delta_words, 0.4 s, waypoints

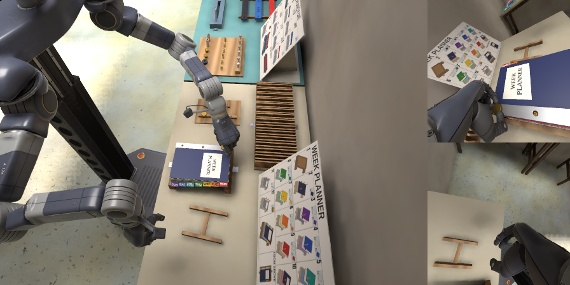R -196 770 226, 34 82 46, -48 57 -66, 29, tips 14 25 124, 23 68 126, 7 69 125, -10 40 66, -22 39 59. L -2 869 540, 0 100 -1, -46 1 89, 8, tips 18 -30 106, 18 -63 108, 7 -44 72, -10 -40 64, -21 -39 58. Base. Camera 956, -4 84 55, 100 5 0

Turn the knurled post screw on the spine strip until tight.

R right 0 close 1t500500500i500500500m500500500r500500499l500500500 L right 1 down 1 away 1 cw 19 close 8t502479489i504520487m500500495r500500495l501499497 B500500500
